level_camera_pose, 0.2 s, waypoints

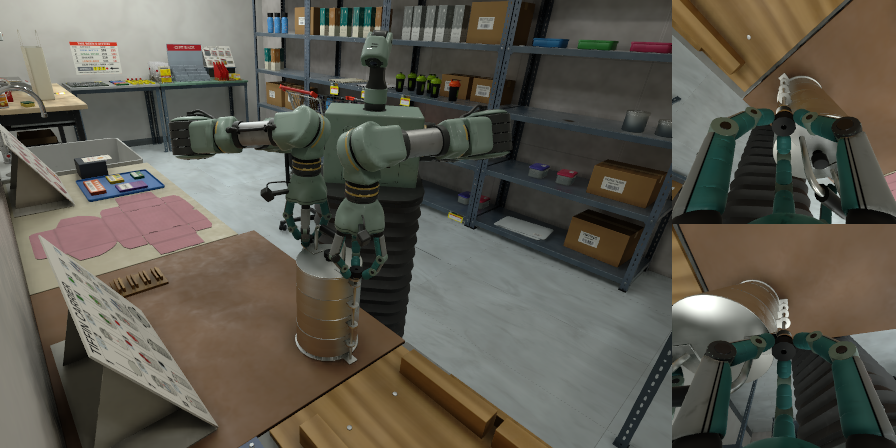R -51 413 790, 0 100 0, -1 0 100, 26, tips 0 -21 146, 18 10 147, -18 11 147. L 55 412 659, 0 100 1, -86 0 -51, 26, tips 0 21 147, 18 -11 147, -18 -11 147. Base. Camera 1499, 2 43 90, 100 -4 0
R487603447500600500499500600026t500500500i500500500m500500500 L514603415500600501414500449026t500500500i500500500m500500500 B500500500

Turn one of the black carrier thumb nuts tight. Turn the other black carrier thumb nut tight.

R487603447500600500499500600009t500506499i495497498m504498499 L514603415500600501414500450010t500496498i494503498m506503498
